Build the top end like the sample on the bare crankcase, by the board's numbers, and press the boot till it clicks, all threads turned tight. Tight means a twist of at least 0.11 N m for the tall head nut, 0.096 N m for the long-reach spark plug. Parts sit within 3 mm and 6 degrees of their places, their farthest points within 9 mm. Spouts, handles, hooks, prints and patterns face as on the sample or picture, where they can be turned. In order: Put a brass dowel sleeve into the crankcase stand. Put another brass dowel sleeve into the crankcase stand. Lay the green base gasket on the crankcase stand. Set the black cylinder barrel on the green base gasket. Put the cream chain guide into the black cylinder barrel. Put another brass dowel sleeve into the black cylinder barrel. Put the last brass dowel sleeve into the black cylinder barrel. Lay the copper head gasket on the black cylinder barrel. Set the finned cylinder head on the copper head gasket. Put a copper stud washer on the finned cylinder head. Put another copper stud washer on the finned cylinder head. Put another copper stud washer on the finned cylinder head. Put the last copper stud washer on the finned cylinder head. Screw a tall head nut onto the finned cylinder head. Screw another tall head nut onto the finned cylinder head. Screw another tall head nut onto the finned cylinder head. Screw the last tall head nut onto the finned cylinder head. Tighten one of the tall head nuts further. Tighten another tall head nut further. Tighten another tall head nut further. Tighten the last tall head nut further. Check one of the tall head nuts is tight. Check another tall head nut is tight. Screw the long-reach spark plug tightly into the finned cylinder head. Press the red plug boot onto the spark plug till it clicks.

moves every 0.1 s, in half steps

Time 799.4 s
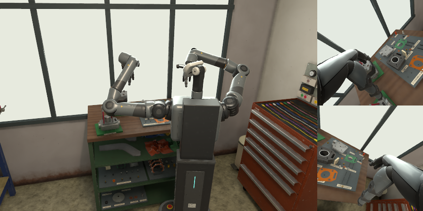C525 R553650668500600500503500600096t517487622i529606624m506607625r482607621e641619637 L451648667500600500497500400096t517513622i529394623m506393625r482393621e431661579

hold
Lm500502500
Lm500519499r501511501
Lm500544486r504542495
Li500501500m500555464r505563468
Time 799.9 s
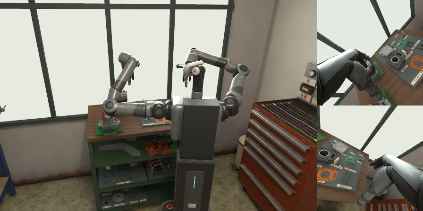C525 R553650668500600500503500600096t517487622i529606624m506607625r482607621e641619637 L451648667500600500497500400086t517513622i529394623m506426617r485422620e431661579

Lm500542457r504552450
Lm500519469r501524457
Lr500505478
Lm500501494r500501493
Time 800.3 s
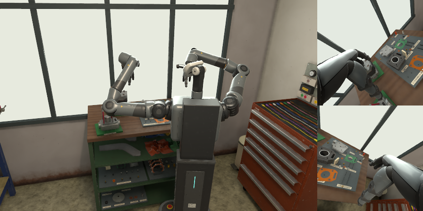C525 R553650668500600500503500600096t517487622i529606624m506607625r482607621e641619637 L451648667500600500497500400071t517513622i529395624m506456579r487461571e431661579

Lm500500495r500500495
R500496500 L500496500r500499496
R500484500e500484500 L500484500e500484500
R500468500e500468500 L500468500e500468500
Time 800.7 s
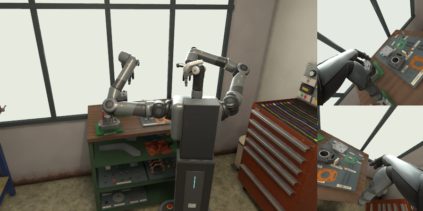C525 R553648668500600500502500600096t517487622i529606624m506607625r482607621e640618637 L451645667500600500497500400071t517513622i529395624m506456575r487460567e431659579

R501456498e500458500 L501454498e500458500
R501446498e499454497 L501446498e501450503
R501450498e498456499 L502452501e501454503
R500460500e500460500 L500460500e500460500
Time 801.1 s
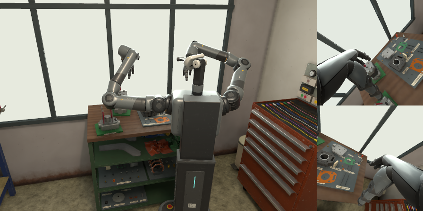C525 R553637668500600500502500600096t517487622i529606624m506607625r482607621e640608637 L451635667500600501497500400071t517513622i529395624m506456575r487460567e431649580

R501464503e500462500 L500462500e500462500
R500462500e500462500 L500462500e500462500
R500460500e500462500 L500460500e500462500
R501462498e500462500 L501462498e500462500
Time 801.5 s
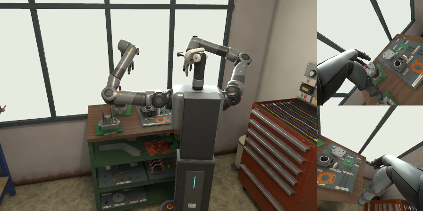C525 R553630668500600500502500600096t517487622i529606624m506607625r482607621e640600637 L451627667500600500497500400071t517513622i529395624m506456575r487460567e431641580

R500464500e502462501 L501464498e500462500
R500466500e502462501 L500468500e501466498
R500474500e501466503 L500474500e499470496
Re501482503
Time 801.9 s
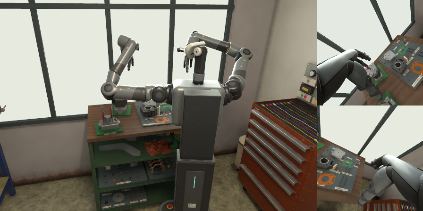C525 R553622668500600500503500600096t517487622i529606624m506607625r482607621e640592637 L451620667500600500497500400071t517513622i529395624m506456575r487460567e431634579

hold
hold
hold
hold
hold
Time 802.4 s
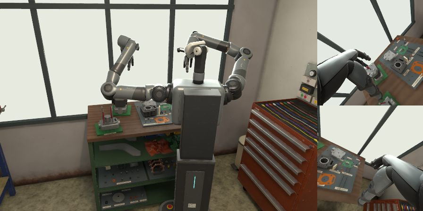C525 R553623668500600500503500600096t517487622i529606623m506607625r482607621e640592637 L451620667500600500497500400071t517513622i529395624m506456575r487460567e431633579

Le500504506
Le499512515
Re500500500 Le501518522
L502506507t500495501i499510501
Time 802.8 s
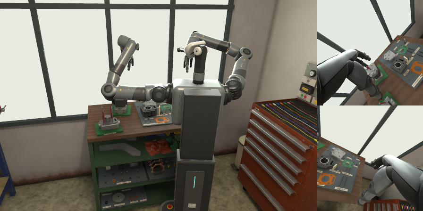C525 R553623668500600500502500600096t517487622i529606623m506607625r482607621e640592637 L451620667500600500497500400071t517513622i529395624m506456575r487460567e431636581

L501518515500498500500t500490502i499515501
L502540526500494500500t500490501i499515497
L504568544500488500500t500489500i499513490
L503592560500482500500t500489494i499513485e501520503
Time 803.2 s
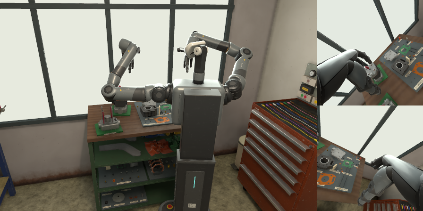C525 R553623668500600500502500600096t517487622i529606623m506607625r482607621e640592637 L451626671500600500501500400053t517503624i527412623m506456575r487460567e431637581

L504604569500476500500t500487488i499511488e501516504
L504608573502474501500t500488485i499510494e500494506
L503608571502472501500t500489489i499510499
L505602565502474501500t500489495i499511500
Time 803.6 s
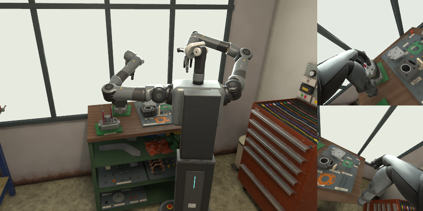C525 R553623668500600500502500600096t517487622i529606623m506607625r482607621e640593637 L452652688500600499521500402027t517485609i526429609m506456575r487460567e431636583

L505590559502476501500t500490499i499505500
L503582554503478499500t500490499e506462538
L499586557503478499500t501497499i500505498m500500499r500500499e505518553
Re502500501 L501592564503478499500t500503500i500502500m500500501r500499500e509572566
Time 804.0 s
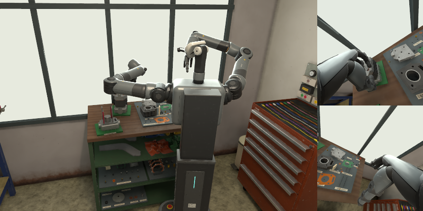C525 R553622668500600500503500600096t517487622i529606623m506607625r482607621e640591637 L452668699500600499535500406013t517474608i526434609m506456575r487460567e432631591

L504602569502474501500t500499500m500500501r500500501
R499498502 L507604572502474501500r500500501
L509608571502474501500t500495500
L508608570502472501500t500496498i499505498m500500498r500500499
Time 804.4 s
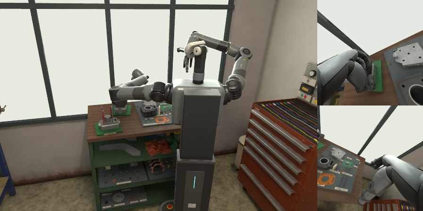C525 R553623668500600500502500600096t517487622i529606623m506607625r482607621e640592637 L453693715500600499554499416011t517473608i525436609m506456575r487460567e438651607

L506610570502472501500t500498500i500499500m500500499
L504610567501472503500i500499500
L504606563501476503500
L505594553502480501500
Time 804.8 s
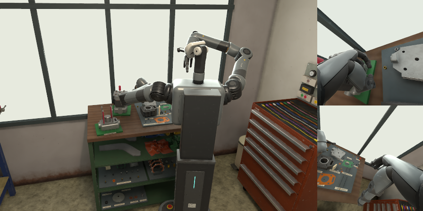C525 R553623668500600500503500600096t517487622i529606623m506607625r482607621e640592637 L454714728500600499568499426009t517471608i525436609m506456574r487460566e452665622

L504576537502486501500
L502546520
L499524508502498501500e513502511
L499512502502498501500
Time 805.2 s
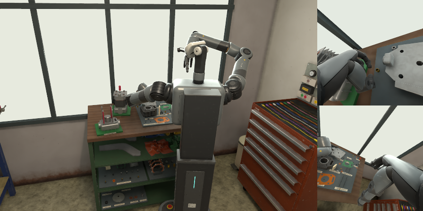C525 R553623668500600500503500600096t517487622i529606623m506607625r482607621e640592637 L455728735500600499573500432009t517471608i525436609m506456574r487460566e460669628

L499504502
hold
hold
L500500500
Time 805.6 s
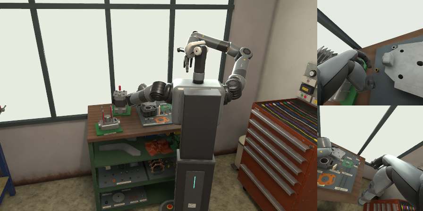C525 R553623668500600500502500600096t517487622i529606623m506607625r482607621e640592637 L454729735500600500574500433009t517471608i525436609m506456574r487460566e460669628

hold
L501504504
L505514516
L506520519
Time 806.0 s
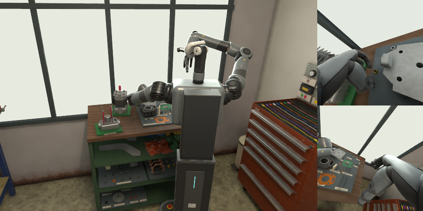C525 R553623668500600500502500600096t517487622i529606623m506607625r482607621e640592637 L455731737500600500574500433009t517471608i525436609m506456574r487460566e462669630

L506524515
L502520507
L500514500
L498508499
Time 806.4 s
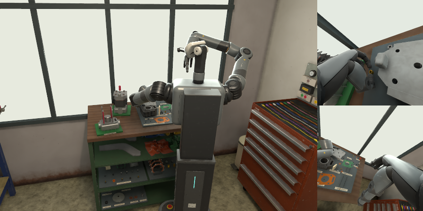C525 R553623668500600500503500600096t517487622i529606623m506607625r482607621e641592637 L455735739499600500574500433009t517471608i525436609m506456574r487460566e466670632

hold
L502502501
hold
hold
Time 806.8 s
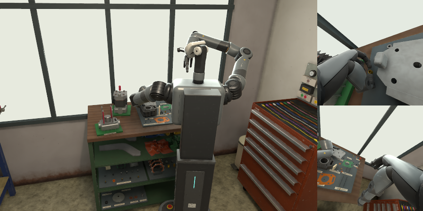C525 R553623668500600500502500600096t517487622i529606623m506607625r482607621e640592637 L455735739500600500574500433009t517471608i525436609m506456574r487460566e466670632

hold
L499500497501502498500t500498500i500503500
Lt500496500i500505500
L501500498500500500500
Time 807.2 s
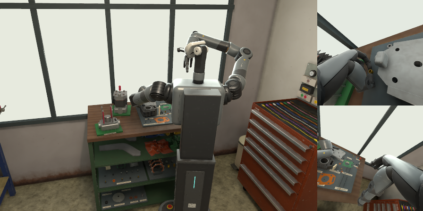C525 R553623668500600500502500600096t517487622i529606623m506607625r482607621e641592637 L455735738500600500573500432005t517469608i525440609m506456574r487460566e466670632

L502500501t500497500i500505500
Lt500498500i500505500
Lt500498500i500505500
Lt500501499i500501499
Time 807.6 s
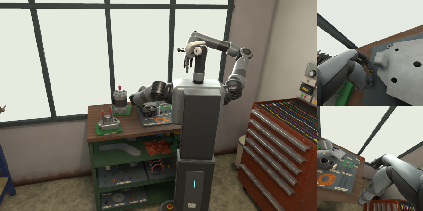C525 R553623668500600500502500600096t517487622i529606623m506607625r482607621e640592637 L455735739500600500573500432001t517467608i525444609m506456574r487460566e466670632

Lt501498498i500502498m500500499r500500499
Lt501495497i500504497m500500497r500500497
hold
Lt501494498i500505498m500500497r500500497
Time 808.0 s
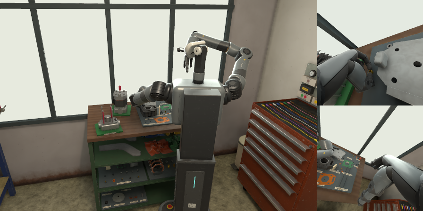C525 R553623668500600500502500600096t517487622i529606623m506607625r482607621e640592637 L455735738500600500573500432000t517466607i525444608m506456572r487460564e466670632

Lm500500497r500500497
Li500506497m500500497
L500498500m500500497r500500497
L500494500m500500497
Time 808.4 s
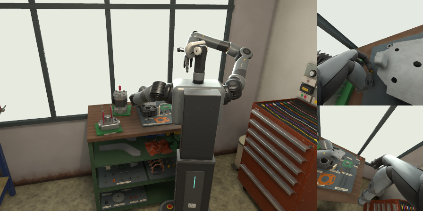C525 R553623668500600500502500600096t517487622i529606623m506607625r482607621e640592637 L455735738500600500573500432000t517466607i525444609m506456568r487460560e466670632

L500490500m500500497r500499497
L500484500
L500476500m500500497r500499498
L500462500
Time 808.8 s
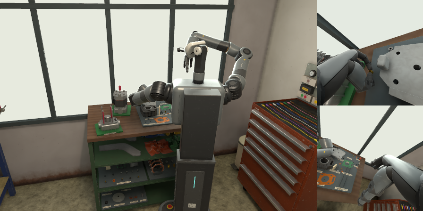C525 R553623668500600500502500600096t517487622i529606623m506607625r482607621e640592637 L456732739500600500574500432000t517466607i525444609m506456565r487459558e465669632

L500434500
L498408499m500499499r500499499
L499388497e467460497
L497384490e466456499
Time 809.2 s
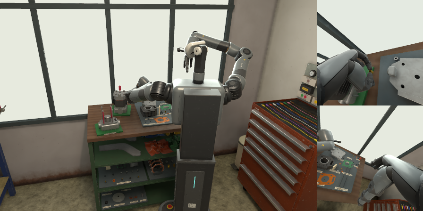C525 R553623668500600500503500600096t517487622i529606623m506607625r482607621e640592637 L455711738500600501574501432000t517466607i525444609m506455563r486458556e459664631

L485390470500494500500
L471408443498490499500
L457426422497486501500
L451440407497484501500
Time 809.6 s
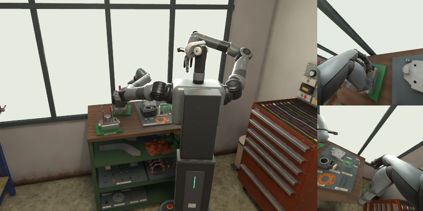C525 R553623668500600500502501600096t517487622i529606623m506607625r482607621e640592637 L450693728499600501578501437000t517466607i525444609m506455563r486458556e449657623

L447452397498484499500e439468418
L445460395500484500500e442460410
L445468395500484500500e450454407
L444474392497484501500
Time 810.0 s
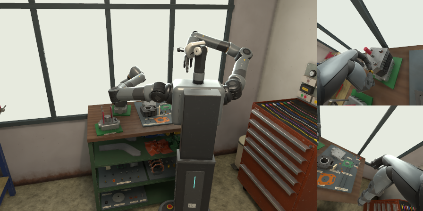C525 R553623668500600500502500600096t517487622i529606623m506607625r482607621e640592637 L437683703499600501585502448000t517466607i525444609m506455563r486458556e436649603

L444476392497484501500
L445478390498484499500e480474398
L445482390498484499500e493510404
L442484391497482501500e501532410
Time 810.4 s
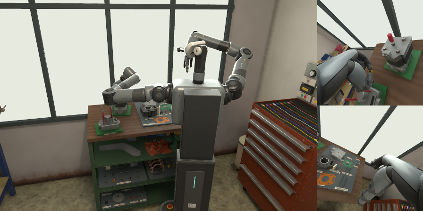C525 R553623668500600500502500600096t517487622i529606623m506607625r482607621e641592637 L426679680498600501591502458000t517466607i525444609m506455563r486458556e431644582

L440486391497482501500
L439490388497482501500
L439496388497482501500
L442502387497482501500e530536413
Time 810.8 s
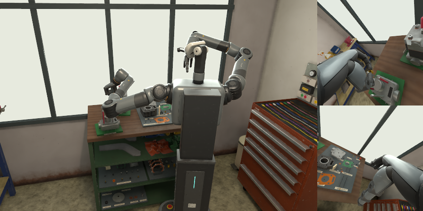C525 R553623668500600500503501600096t517487622i529606623m506607625r482607621e641592637 L413677656498600500595502469000t517466607i525444609m506455563r486458556e435654562

L444516392497484501500e534528412
L447530397497484501500
L457546422497488501500
L475556451499492502500e533532459
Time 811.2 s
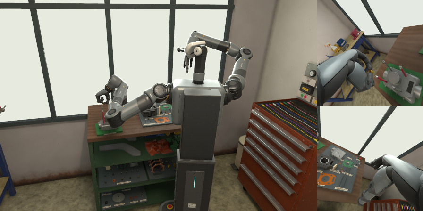C525 R553623668500600500502500600096t517487622i529606623m506607625r482607621e640592637 L403684637497600499598503478000t517466607i525444609m506455563r486458556e443660546

L488550475
L496534492
L500518500
hold
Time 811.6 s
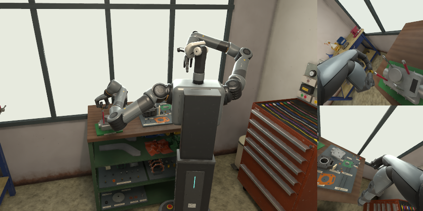C525 R553623668500600500502500600096t517487622i529606623m506607625r482607621e640592637 L402691635497600499598503479000t517466607i525444609m506455563r486458556e446664543

L500502500
hold
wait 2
L500502500t501493498i500508496
L497506501i499508495
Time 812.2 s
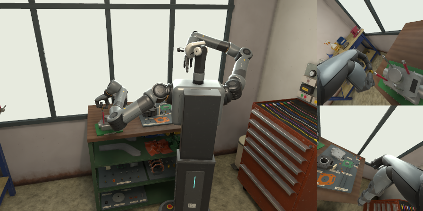C525 R553623668500600500502500600096t517487622i529606623m506607625r482607621e640592637 L402691635497600499598503479000t517466607i525444609m506455563r486458556e446664543

L495508502t501492497i499509495
L495508502501500498500
L497508501
L500508500
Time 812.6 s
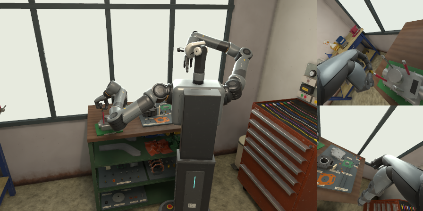C525 R553623668500600500502500600096t517487622i529606623m506607625r482607621e640592637 L401693636497600499598502479000t516466607i525445609m506455563r486458556e446664543

L501506498
L501508498
L500508500
L500510500500498500500
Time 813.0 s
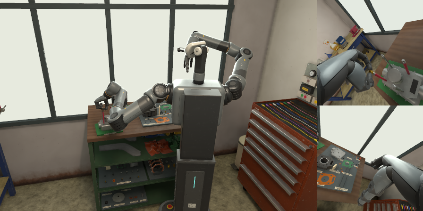C525 R553623668500600500503500600096t517487622i529606623m506607625r482607621e640592637 L402693636497600500598503479000t516466607i525445609m506455563r486458556e447665543

L498510499
L498510499500500500500
hold
hold
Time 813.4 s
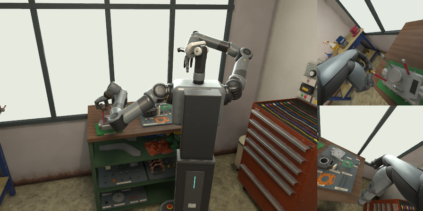C525 R553623668500600500503500600096t517487622i529606623m506607625r482607621e640592637 L402694636497600500598503480000t516466607i525445608m506455563r486458556e447665543

hold
L498504499t502495499i499505498
L500498500t501499500i500501500
L502492501499500502500t500501500i500499501
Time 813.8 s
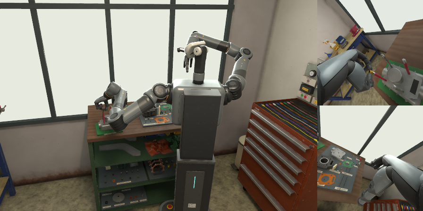C525 R553623668500600500502500600096t517487622i529606623m506607625r482607621e640592637 L401694636497600500598503480000t515467608i525445608m506455563r486458556e447665543

L504488501499500504500t500502500i500498500
L504484501t500502499i500498499
L502484501i500498499
L501488498t501500500i501496500m500501503r500501503
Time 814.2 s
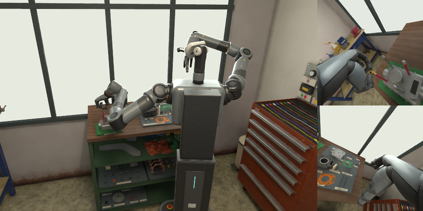C525 R553623668500600500502500600096t517487622i529606623m506607625r482607621e640592637 L402692636496600499598504480003t515469607i525443608m506455563r486458556e446664543

L500492500m500502507r500502506
Lt501499501i500498501m500501508r500502508
Lt501499500m500500507
Lm500499505r500500504
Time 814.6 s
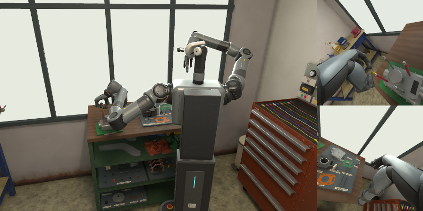C525 R553623668500600500502500600096t517487622i529606623m506607625r482607621e640592637 L402690636496600499598504480004t516468607i525440609m506457571r487460564e446664543

hold
Lt501497500i500503500m500500502r500500502
Lt500495501i499505500
Li499505500
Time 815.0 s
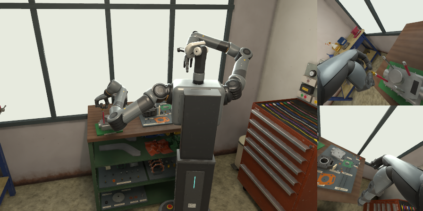C525 R553623668500600500502500600096t517487622i529606623m506607625r482607621e640592637 L402690636496600499598504480000t517465608i525443609m506456575r487460567e446664543

Lt500496500i500505500
Lt500496500i499505500
L501500498
Lt500496500i500503500
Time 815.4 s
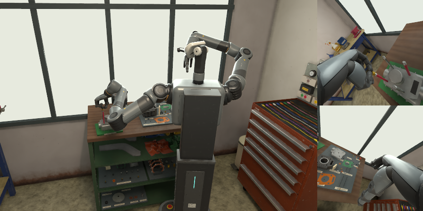C525 R553623668500600500502500600096t517487622i529606623m506607625r482607621e640592637 L402690636496600499598504480000t517461608i524448610m506456575r487460567e446664543

Lt501499499i500502499
L500500500t501496497i500505497m500500498r500500498
L500504500t501498498i500504498m500500497r500500497
L500508500m500500497r500500497
L500508500m500500497r500500497
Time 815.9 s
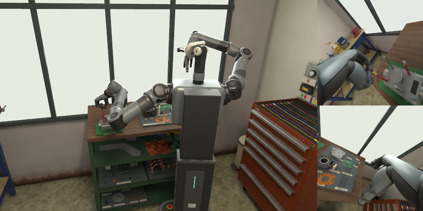C525 R553623668500600500502500600096t517487622i529606623m506607625r482607621e640592637 L402691636496600499598504480000t517460607i524450609m506456572r487460564e446665543

L500508500m500500497
L500512500t501495498i500504497r500499498
L500516500t501493497i499506496m500500497r500499498
L500518500m500500497r500500497
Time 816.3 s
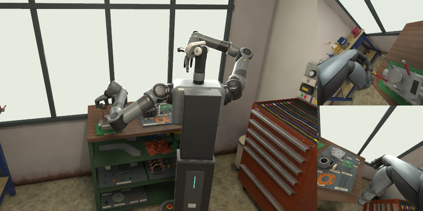C525 R553623668500600500502500600096t517487622i529606623m506607625r482607621e640592637 L402692636495600500598505480000t517460607i524451608m506456569r487459561e447665543

L500518500m500500497r500500497e499494497
L498520499m500500497e499494497
L499520497r500499498
L499520496m500499498r500499498
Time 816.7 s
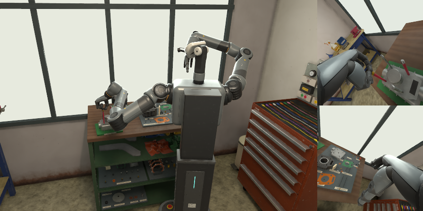C525 R553623668500600500503500600096t517487622i529606623m506607625r482607621e640592637 L402694636495600500598505480000t516459606i524451607m506456565r487459558e446664543

L499518496
Lm500499499r500499499
Lt502495499
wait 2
L499508496t502496499i500503498m500500501
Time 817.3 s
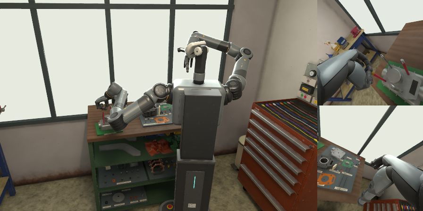C525 R553623668500600500503500600096t517487622i529606623m506607625r482607621e640592637 L402694636495600500598505480000t516459606i524450607m506455564r486457557e447664543

L499500496499500497500t501502500i500497500m500501505r500501504
L498496495506500494500t501509502i501490501m500501508r500503507
L499496496517500489500t500511502i501488501m500499507r500501506
L499498496527502484500t500508501m500500506r500500506
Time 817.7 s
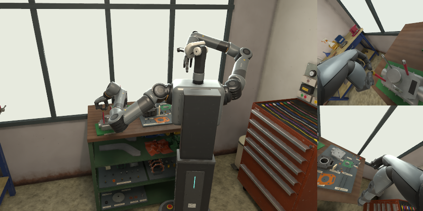C525 R552623668500600500502500600096t517487622i529606623m506607625r482607621e640592637 L402694636500600505598501480001t517466607i525442608m506456571r487460563e449666541

L499502497532502481500m500500504r500500504
L499506497531500483500m500501503
L498510499524500485500
L500508500513500492500
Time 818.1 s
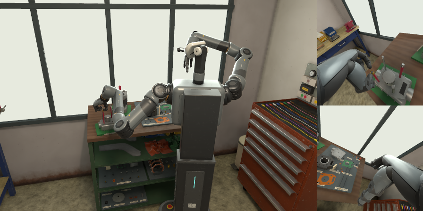C525 R553623668500600500502500600096t517487622i529606623m506607625r482607621e640592637 L402695636512596526597493478007t517470607i525437609m506456575r487460566e456673537

L500504500505500498500
hold
hold
hold
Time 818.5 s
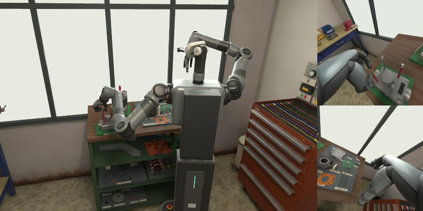C525 R553623668500600500502500600096t517487622i529606623m506607625r482607621e640592637 L402695636514595528597493478007t517470607i525437609m506456575r487460566e457674537

hold
L499500502t500495500i499504500
L501500503
L501500503t500495500i499505500
Lt500502500i499505500
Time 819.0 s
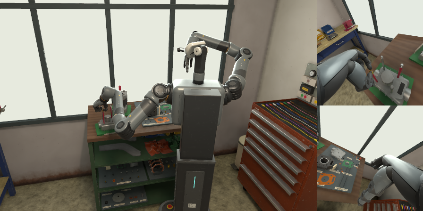C525 R553623668500600500503500600096t517487622i529606623m506607625r482607621e640592637 L402695636514595528597493478000t517466608i525442609m506456575r487460566e457674537

Li500505500
Li500505500
L500504500t501498499i500502499
Lt501492497i499505496m500500497r500500498
